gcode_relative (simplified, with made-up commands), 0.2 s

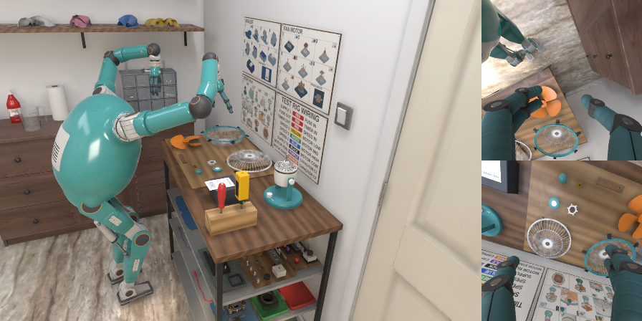R 494 -273 317, 21 -6 -98, -14 99 -9, 126, tips 0 -75 146, 12 74 147, -12 74 147. L 382 245 292, 0 -2 -100, 65 76 -1, 59, tips 0 39 145, 12 -37 146, -12 -38 147. Base. Camera -356 -1620 821, 53 72 -44, 82 -58 3

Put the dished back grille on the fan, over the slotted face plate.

T1 G91 G1 X14.2 Y8.4 Z-6.7 A0.0 B0.0 C0.0 S119.9
T1 M100 (thumb) 0.0 8.4 0.0
T1 M100 (index) 0.0 -8.4 0.0
T1 M100 (middle) 0.0 -8.4 0.0
T2 G91 G1 X17.6 Y-10.0 Z-4.9 A0.1 B-0.5 C1.7 S47.6
T2 M100 (thumb) 0.0 -8.7 0.0
T2 M100 (index) 0.0 8.9 0.0
T2 M100 (middle) 0.0 8.9 0.0
